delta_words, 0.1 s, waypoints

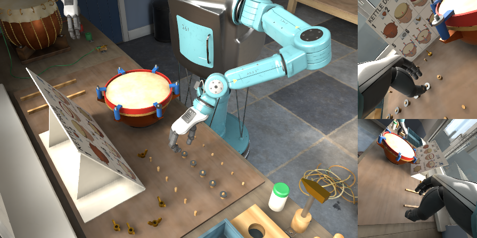R -414 579 1185, 0 100 0, 12 0 -99, 60, tips 15 9 124, 21 84 125, 4 84 125. L 8 723 690, 0 100 0, 82 0 57, 28, tips 15 -26 124, 23 -68 126, 7 -68 125. Base. Camera 790, -1 67 75, 100 1 0

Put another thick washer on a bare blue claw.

R near 1 tipaway 0 open 1t500500500i500499500m500500500 L right 1 down 5 tipaway 0t500500500i500499500m500501500 B500500500
